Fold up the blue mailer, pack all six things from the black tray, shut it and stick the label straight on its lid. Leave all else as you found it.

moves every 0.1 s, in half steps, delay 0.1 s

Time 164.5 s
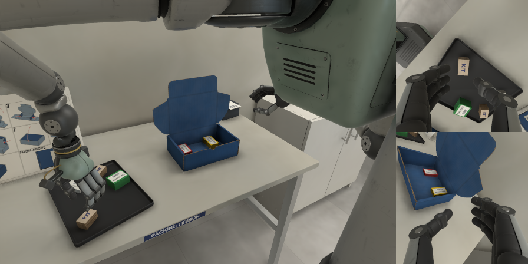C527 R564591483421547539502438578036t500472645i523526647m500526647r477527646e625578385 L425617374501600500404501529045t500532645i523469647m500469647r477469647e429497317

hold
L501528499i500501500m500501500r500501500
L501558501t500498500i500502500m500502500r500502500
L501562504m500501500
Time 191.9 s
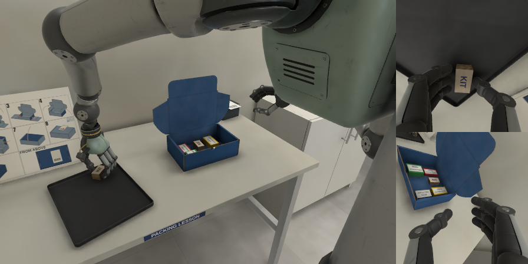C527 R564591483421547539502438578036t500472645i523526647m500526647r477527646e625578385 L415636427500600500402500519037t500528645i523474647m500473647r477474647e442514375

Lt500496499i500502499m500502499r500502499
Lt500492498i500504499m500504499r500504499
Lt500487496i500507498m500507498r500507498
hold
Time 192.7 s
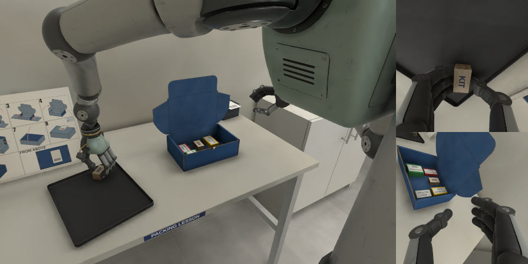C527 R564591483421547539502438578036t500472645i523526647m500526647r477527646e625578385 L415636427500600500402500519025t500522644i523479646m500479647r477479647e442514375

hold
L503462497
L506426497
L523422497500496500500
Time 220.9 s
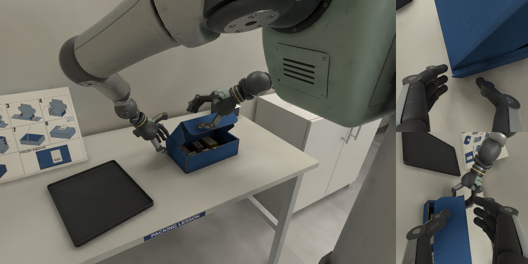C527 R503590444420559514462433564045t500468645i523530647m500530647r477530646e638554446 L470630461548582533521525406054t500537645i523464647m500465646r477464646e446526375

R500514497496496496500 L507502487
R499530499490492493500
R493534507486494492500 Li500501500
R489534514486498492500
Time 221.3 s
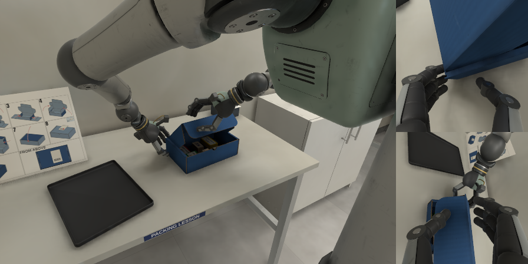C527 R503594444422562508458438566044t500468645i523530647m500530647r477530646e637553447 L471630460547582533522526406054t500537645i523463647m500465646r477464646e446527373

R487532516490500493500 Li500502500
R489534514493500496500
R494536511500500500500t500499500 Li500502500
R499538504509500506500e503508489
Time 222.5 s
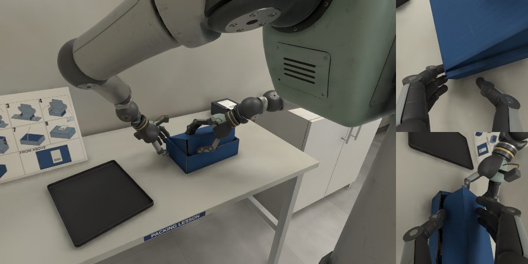C527 R502614444422562507457439567057t500461645i523535647m500535647r477539647e636558442 L471630460547582533522526406054t500537645i523464647m500465646r477464646e446527373

R506498491479500487500t500495500i500505500m500505500r500502500
R507502490486500492500t500493500i500508500m500508500r500505500
R507504490490500493500t500495500i500507500m500507500r500504500
R508504491490500493500t500499500i500503500m500503500r500499500
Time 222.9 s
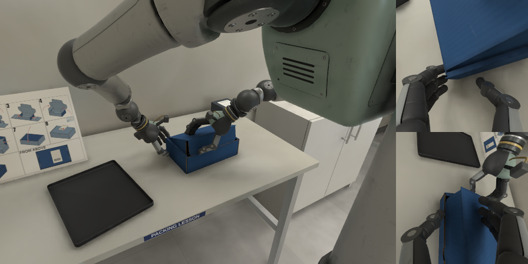C527 R503613443428569498453453574068t500455645i523541647m500541647r477547646e632557445 L471630460548582533522526406054t500537645i523464646m500465646r477464646e446527373

R508506491491500494500t500498500i500504500m500504500r500499501
R507512490494500494500t500496500i500505500m500505500r500499501
R510526487500500500500 Li500503500
R513536484507500504500t500498500i500502500m500502500r500496501
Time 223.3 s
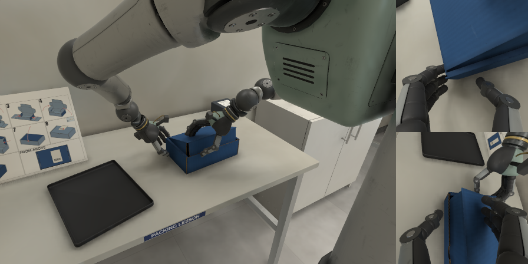C527 R504615441430571495451457576076t500453645i523546647m500546647r477551646e631556445 L471630460548582533522526406054t500537645i523465646m500465646r477464646e446527373

R510536484509500506500t500498500i500502500m500502500r500496501
R507528490507500504500i500501500m500501500r500494500e507508490
R506524494504500504500e503504494
R504522496504500504500r500492500 Li500501500
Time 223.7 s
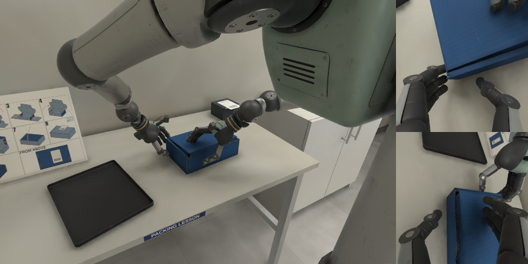C527 R505622439427568499453450573079t500451645i523548647m500548647r477552647e634559441 L471630460548582533522526406054t500537645i523466646m500465646r477464646e446527373

R506514494r500492500
Rr500492500 Li500499500
Rr500492500 Li500498500
R501500499
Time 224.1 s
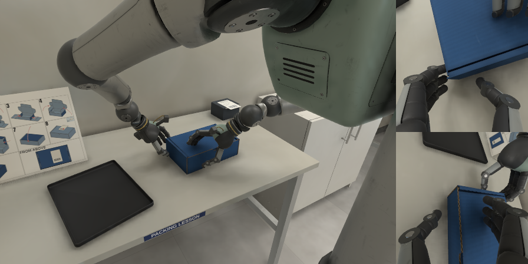C527 R506624439426568500453449572080t500450645i523548647m500548647r477550646e635560440 L471630460548582533521526406054t500537645i523466646m500465646r477464646e446527373

hold
Rr500492501
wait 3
L500498497
hold
hold
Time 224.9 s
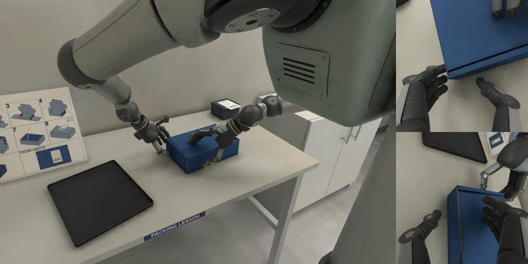C527 R506624439426567501454449572080t500450645i523548647m500548647r477549647e635560440 L471630460548582533521526406054t500537645i523465646m500465646r477464646e446527373

hold
R514460494t500503500i500497500m500497500r500495500 L487482501501498501500t500497500i500503500m500503500r500503500
R527420496t500506500i500493500m500493500r500493500 L473464504501496501500t500493500i500507500m500507500r500507500
R537424520507506499500t500510500i500490500m500490500r500494500 L472440492500498500500t500490500i500510500m500510500r500510500
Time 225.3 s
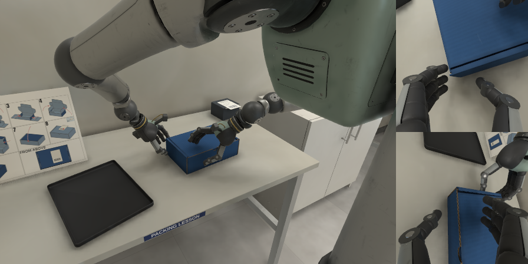C527 R508618439426568500454449572078t500451645i523547647m500547647r477544647e636559441 L468628460547582534522526406052t500536645i523466646m500466646r477465647e445526373

R550448546516510498500t500510500i500488500m500489500r500491500 L479424479501502501500t500488500i500512500m500511500r500512500
R558468566520512500500t500508500i500488500m500488500r500489500e552468512 L490430473507514507500t500488500i500512500m500512500r500512500
R561478577523514500500t500508500i500488500m500488500r500488500e552466510 L506450472514528514500t500497499i500501500m500501500r500502500e474462475
R561482580524516498500t500509500i500488500m500488500r500488500e550470504 L515466473520536520500t500490497i500505499m500505499r500505499e480466477
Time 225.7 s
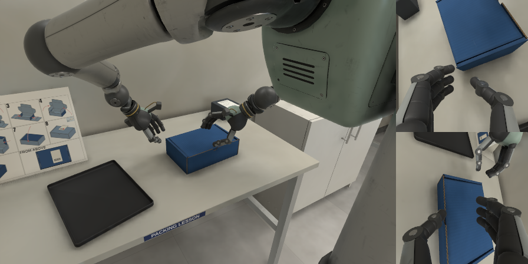C527 R519608450428568514458441569055t500461645i523534647m500534647r477535647e647552444 L465614456546582534515531406028t500524645i523479647m500478647r477478647e438519365

R563484582524516498500t500511500i500489500m500489500r500488500 L520474474523542523500t500498500i500502500m500502500r500502500
R561486580524516498500t500512500i500495500m500495500r500494500 L524478473523544523500t500498500i500501500m500501500r500501500
R561486583524516498500t500508500i500499500m500499500r500498500 L525478472523544523500t500492498i500505499m500505499r500505499
R557490582523514500500t500506498i500496499m500496499r500496499 L525478472523542523500t500499501i500502500m500502500r500502500
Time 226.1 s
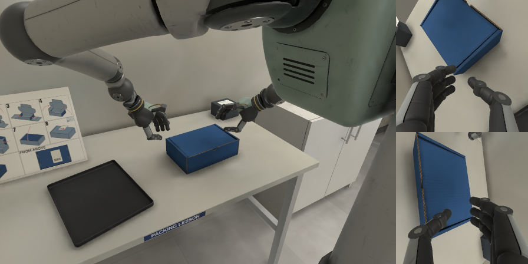C527 R534604471432564537466428561032t500473645i523523647m500523647r477523647e660544443 L470608450542584534475547416022t500519644i523480646m500480646r477480646e433511358

R557496585523514500500t500502500i500498500m500498500r500498500 L525478472524544524500t500497500i500502500m500502500r500502500
R554500587521514498500t500502500i500499500m500499500r500499500e518482501 L525478472524544524500t500492498i500505499m500505499r500505499
R549504587518512498500t500507498i500498499m500498499r500497499 L522480472521540521500t500502501i500500501m500500501r500500501
R547510592517512500500t500501500i500499500m500499500r500499500 L514486483514524511500
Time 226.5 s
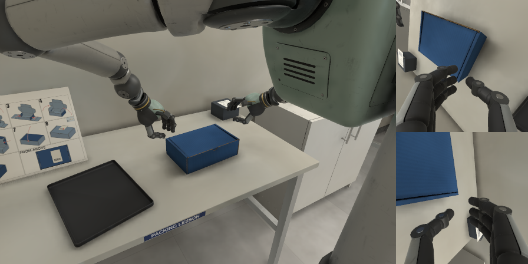C527 R545604491437557552471420552027t500477645i523521646m500521646r477521647e665540443 L475603444538585537442553438012t500514643i523485646m500484646r477484646e431507352

R546514593517512500500t500502500i500499500m500499500r500498500 Lm500498501
R543514590518512498500t500499501i500501501m500500501r500501501 Lr500499500
R544516592518512498500r500501500 Li500499500
R544516589517510500500
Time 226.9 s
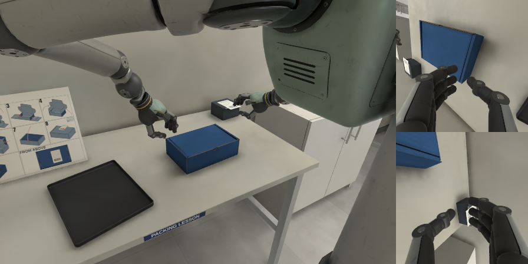C527 R555608512442550565474414544025t500478645i523521647m500521647r477521647e665541443 L475603443539584537439554442019t500519645i523483647m500482647r477483647e430507351

R544514589517510500500e479508510
R543514590516512498500
R539512583516512498500
R527508552
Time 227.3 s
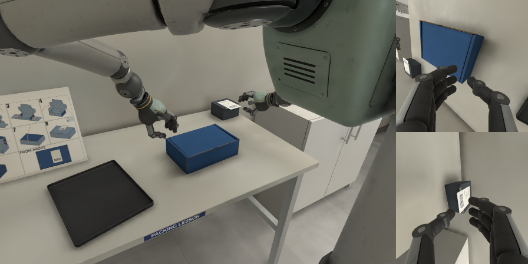C527 R564611530447543573477410536025t500477645i523521647m500521647r477521647e661542444 L475603443539584537439554441019t500519645i523482647m500482647r477482647e430507351

hold
hold
hold
hold
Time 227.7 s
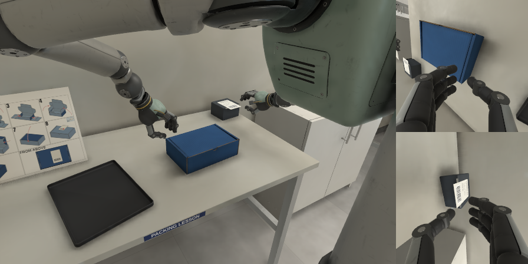C527 R566612535449541575477409534025t500477645i523521647m500521647r477521647e659544445 L475603443539584537439554441019t500519645i523482647m500482647r477482647e430507351

hold
hold
R500496497
R500496497
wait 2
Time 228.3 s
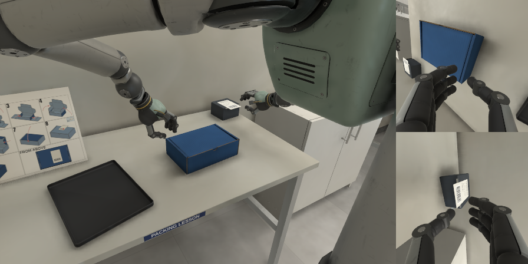C527 R566611535449541575477409534025t500477645i523521647m500521647r477521647e659544445 L475603443539584537439554441019t500519645i523482647m500482647r477482647e430507351

R489520506506500503500i500499500m500499500
R479542513511498506500t500504499i500497499m500497499r500498500
R475548517511498508500t500501500i500498500m500498500r500499500
R476540519511500508500t500501500i500499500m500499500
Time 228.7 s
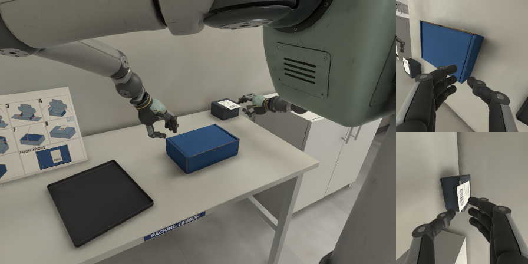C527 R562619538446534577481406528022t500479645i523520646m500519647r477520646e650551443 L475603443539584537439554441019t500519645i523482647m500482647r477482647e430507351

R479526519507500504500t500503499i500498499m500498499r500498499
R482510521t500501500i500499500m500498500r500499500
R483500523m500499500
R482500524t500504499i500498500m500498500r500498500
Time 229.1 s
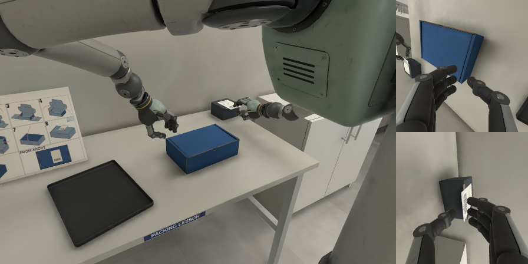C527 R558622542446531578482405525020t500480644i523519646m500518646r477519646e642554444 L475603443539584537439554441019t500519645i523482647m500482647r477482647e430507351

R482500524t500508498i500495499m500496499r500496499
R483498523t500501500i500499500m500499500r500498500
R492500514t500501500i500499500m500499500
Rt500497502i500501501m500502501
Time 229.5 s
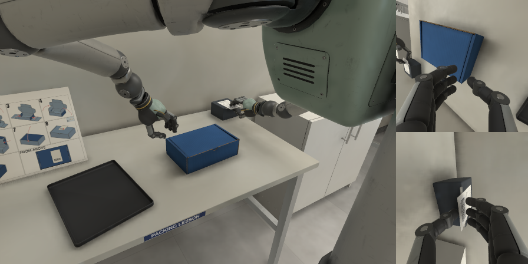C527 R554623548446531578482405526014t500484644i523516646m500516646r477517646e634555446 L475603443539584537439554441019t500519645i523482647m500482647r477482647e430507351

hold
Rt500499501i500499500m500499500r500499500
Rt500504500i500495500m500495500r500496500
Rt500505500
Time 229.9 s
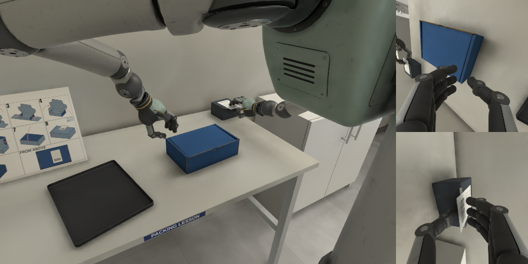C527 R554623548446531578482405526015t500482645i523516647m500515647r477516646e634555446 L475603443539584537439554441019t500519645i523482647m500482647r477482647e430507351

Rt500505500i500495500m500495500r500496500
Rt500505500i500495500m500495500r500496500
Rt500505500i500495500m500495500r500496500
Rt500505500i500495500m500495500r500496500
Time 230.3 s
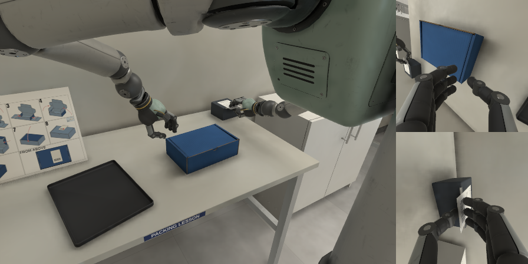C527 R554623548446531578482405526003t500488645i523510647m500509647r477511646e634555446 L475603443539584537439554441019t500519645i523482647m500482647r477482647e430507351

Rt500505500i500494500m500495500r500496500
R501496496t500505500r500496500
R506490491t500500499i500499499m500499499r500495500
R511482486t500503499i500497499m500497499r500500499e524490504
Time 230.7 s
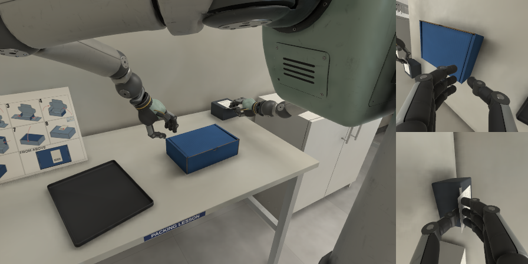C527 R554623548446531578482405526000t500491646i523507648m500507648r477508647e635555446 L475603443539584537439554441019t500519645i523482647m500482647r477482647e430507351

R515476479t500507497i500495498m500495498r500499499e535486504
R517470474t500511495i500494498m500494498r500498498
R521468467t500512494i500494497m500494497r500496498
R522464469m500492497r500496499
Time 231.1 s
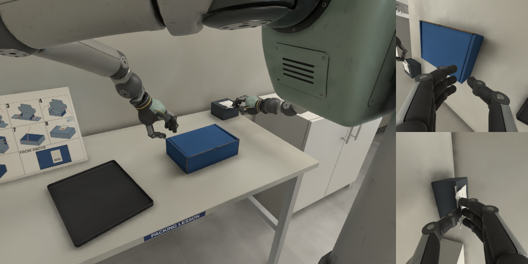C527 R557617543446531578482405526000t500493645i523502646m500506647r477506645e643552446 L475603443539584537439554441019t500519645i523482647m500482647r477482647e430507351

R524462467t500509496m500491496
R527458462t500508497i500499500m500490496
R531446457m500489495
R528440452
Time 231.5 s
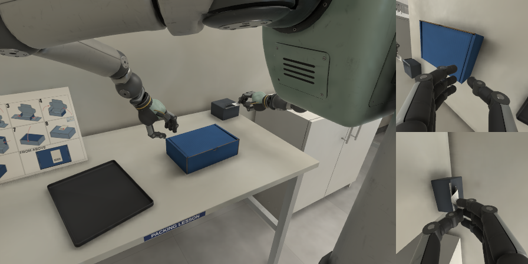C527 R564607534446531578482405526000t500494644i523499644m500507647r477503645e659546443 L475603443539584537439554441019t500519645i523482647m500482647r477482647e430507351

R512442442501498501500
R490452431e530480493
R466470421501498501500e507502493
R446484415503496503500e489524489
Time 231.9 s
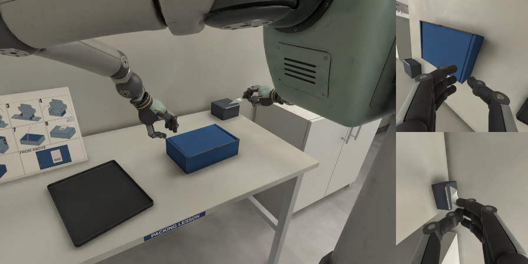C527 R564597522445531578482405525000t500494644i523499644m500507647r477503645e666541441 L475603443539584537439554441019t500519645i523482647m500482647r477482647e430507351

R439492411e476536485
R439492411501498501500
R439490411504496501500
R442492411
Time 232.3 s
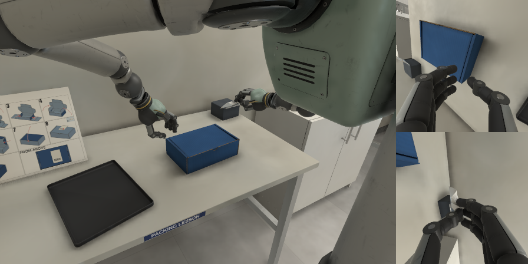C527 R550595503443529577483404523000t500494644i523499644m500507647r477503645e663547438 L475603443539584537439554441019t500519645i523482647m500482647r477482647e430507351

R443492413501496501500i500499500m500488495r500498499
R439492411501496501500e455546475
R439492417503498503500e445546473
R435496421
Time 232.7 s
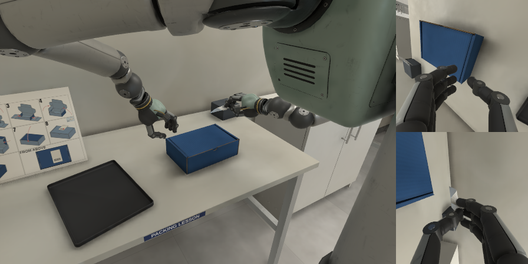C527 R536594484440527575483404521000t500494644i523498644m500507647r477502644e655557432 L475603443539584537439554441019t500519645i523482647m500482647r477482647e430507351

R423504433501504501500
R412510447500510500500
R406514458500512500500e375548453
R408516462500512500500t500507497m500487494e375534455
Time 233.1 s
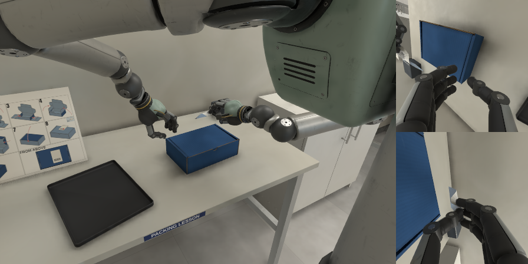C527 R518595470443526578485403521000t500494644i523498644m500507647r477502644e636569423 L475603443539584537439554441019t500519645i523482647m500482647r477482647e430507351

R443508478500508500500
R484500493
R506498500500500500500
hold
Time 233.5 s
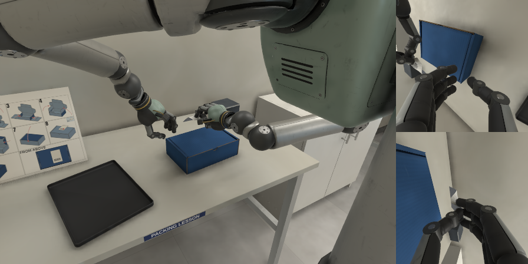C527 R508597467447526581486403522000t500494644i523498644m500507647r477502644e619574416 L475603443539584537439554441019t500519645i523482647m500482647r477482647e430507351

R504500499 L504498504499504501500t500498500i500503500m500502500r500502500
R504514493 L507500532494514509500i500502500m500501500r500501500
R507528487 L513500561490524516500t500494498i500504499m500504499r500503499
R514534486497498500500 L519500578487530518500t500498500i500502500m500502500r500502500e547478628
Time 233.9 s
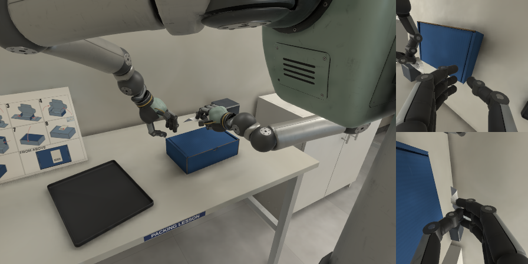C527 R509600465447526581486403522000t500494644i523498644m500507647r477502644e620574415 L476604450537588530431548446016t500517645i523484647m500484647r477484647e434506363

R517534486494498497500 L522500578487530518500t500496499i500503499m500503499r500503499
R515532482490500493500 L522496578489530520500t500501501i500501500m500501500r500500501
R514528480489500492500 L519496566490526518500t500501501r500500501
R513528479486500492500 L512496540494516511500i500499500
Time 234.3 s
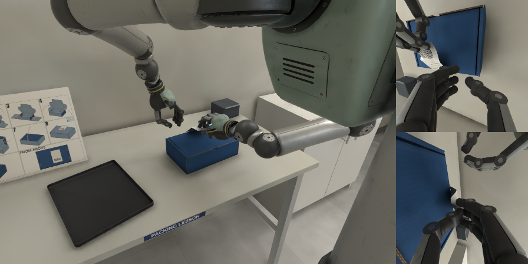C527 R511607462448532579482405527000t500494644i523498644m500507647r477502644e622575413 L480604465531594516416535459012t500515644i523486646m500486646r477485647e444502384

R514532477483500489500
R513530479482500487500m500486494 Lr500501499
R510526482482500487500e503498503 L500498497
R508516489489500492500e500498506 L501498499500500500500
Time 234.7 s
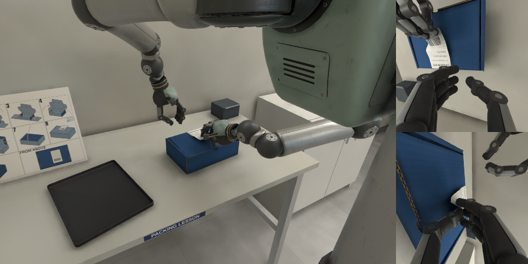C527 R514614458451546574475411539000t500494645i523498644m500507647r477502644e623575411 L480604468529595513413532462013t500516645i523485646m500486646r477486647e450501392

L503500500
Rt500507497m500488495
R501502501
R500500500
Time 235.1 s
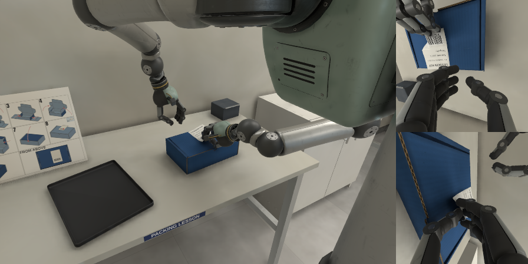C527 R515615457452550572472413541000t500494645i523498644m500507647r477502644e624575411 L481604468529595513413532462013t500516645i523485646m500486646r477486646e451501392

R501492496501500501500m500486494
R504486490504500504500
R507488484m500485493r500501500
R508492483t500505498m500489495r500501500
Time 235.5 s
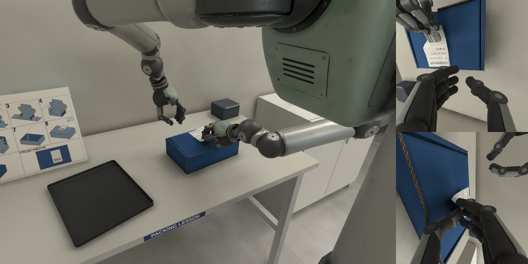C527 R515614456451548573474412540000t500494645i523498644m500507647r477501644e624575411 L480604468529595513413532462013t500516645i523485646m500486646r477486646e451501392

R504494490501500501500t500502499m500496499
Rt500499500m500501500
Ri500501500
R501498499t500499500i500502500m500501500r500501500
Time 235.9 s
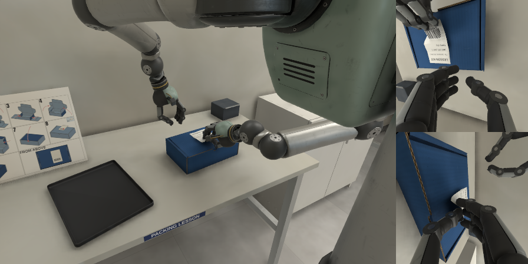C527 R516613454451547573474412539000t500493645i523498644m500508648r477502644e625575410 L480604468529595513413532462013t500516645i523485646m500486646r477486646e451501392

Rt500499500m500501500r500502500
Rt500496500i500504500m500503500r500504500
Rt500492500i500510501m500506499r500509501
Rt500489499i500513501m500507499r500511502
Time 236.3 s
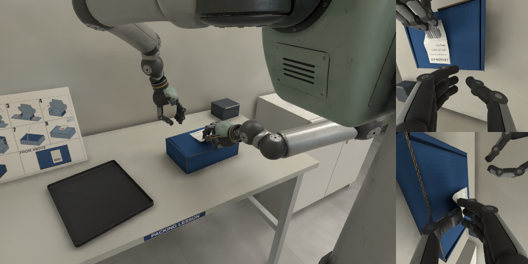C527 R516613454451547573474412539001t500491645i523501644m500510648r477505644e625575410 L480604468529595513413532462013t500516645i523485646m500486646r477486646e451501392

Rt500490499i500511502m500505499
Rt500492500i500507502
Rt500495500i500504501r500502501
hold
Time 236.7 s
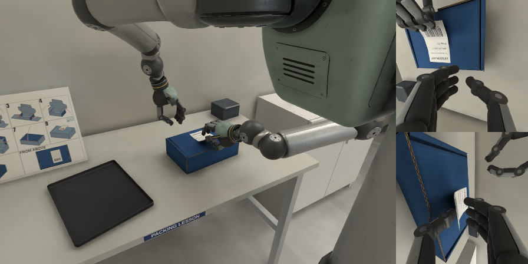C527 R516613454451547573474412539018t500480645i523513647m500515646r477514646e625575410 L480604468529595513413532462013t500516645i523485646m500486646r477486646e451501392

Rt500499500
hold
Rt500502500
R501500499
